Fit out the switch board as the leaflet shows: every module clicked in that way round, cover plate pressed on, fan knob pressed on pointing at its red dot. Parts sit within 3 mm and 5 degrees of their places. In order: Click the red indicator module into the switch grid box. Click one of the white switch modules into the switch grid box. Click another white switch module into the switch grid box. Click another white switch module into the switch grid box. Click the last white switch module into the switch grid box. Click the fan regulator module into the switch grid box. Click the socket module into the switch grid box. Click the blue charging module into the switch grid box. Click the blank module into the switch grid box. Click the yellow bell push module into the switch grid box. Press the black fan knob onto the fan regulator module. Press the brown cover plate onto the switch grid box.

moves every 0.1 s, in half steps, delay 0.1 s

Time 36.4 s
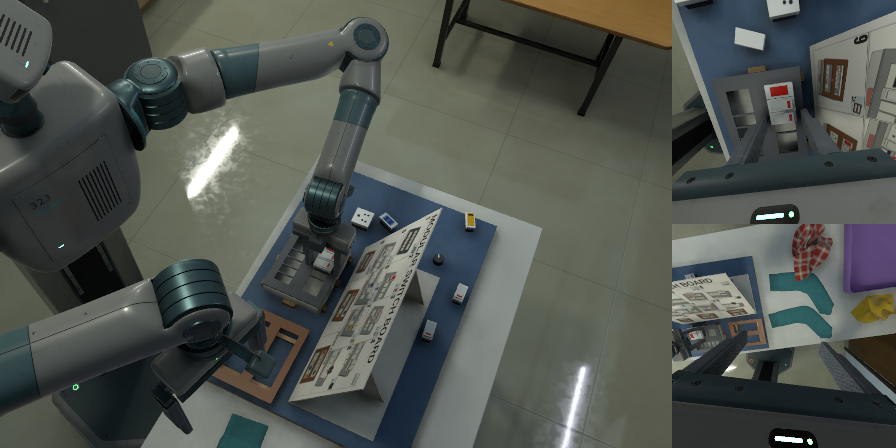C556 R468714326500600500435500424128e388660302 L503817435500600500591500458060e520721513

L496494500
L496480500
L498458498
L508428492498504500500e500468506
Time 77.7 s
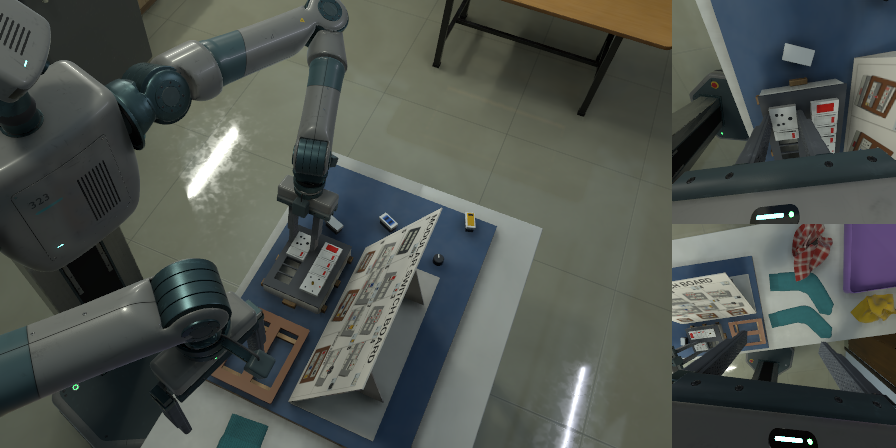C556 R468714326500600500435500424128e388660301 L491816451493598484591500458044e499730544

hold
hold
hold
L498498500500500500516
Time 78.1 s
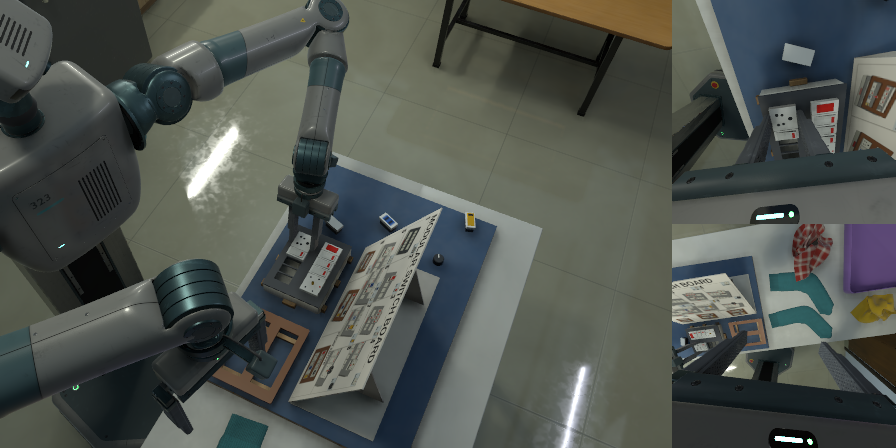C556 R468714326500600500435500424128e388660301 L491816451493598484591500458044e499730544

hold
hold
hold
L498494500
L502482502
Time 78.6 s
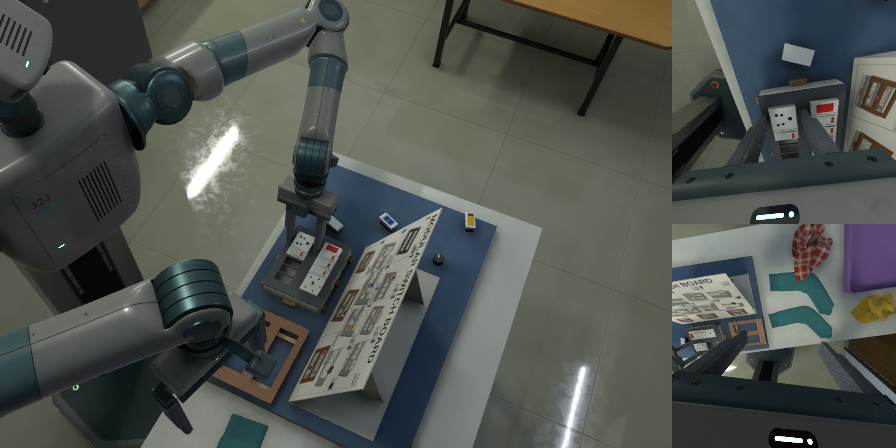C556 R468714326500600500435500424128e388660301 L491816451492598484591500458060e499730544

L514470506502502498500
L540462515506508496500
L569462526512514492500
L597468539516522490500
